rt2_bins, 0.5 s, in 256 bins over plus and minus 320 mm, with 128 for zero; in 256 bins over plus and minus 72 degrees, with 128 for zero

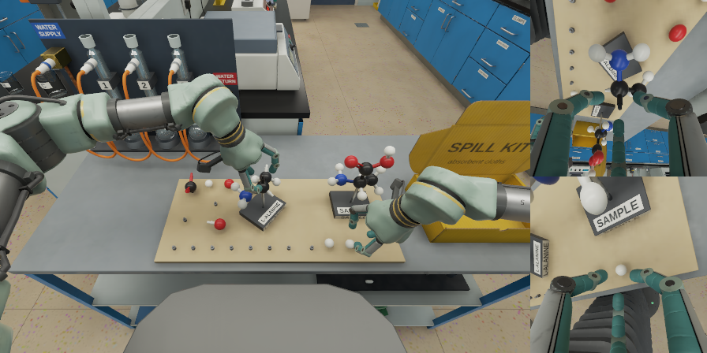R 399 -233 846, 23 19 -95, -76 -58 -30, 37, tips 0 -27 146, 23 13 147, -23 13 146. L 512 12 932, 14 -34 -93, 65 74 -18, 48, tips 0 32 146, 27 -16 146, -28 -16 146. Base. Head 0 48. Camera 105 -2 1387, 66 0 -75, 0 -100 0

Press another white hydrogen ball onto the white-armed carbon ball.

0 128 128 128 128 128 128 187 128 128 128 128 128 128 128 128 128 128 128 128 128 128 128 168 128 128 128 128 128 128 128 128 128 128 128 128 128 128
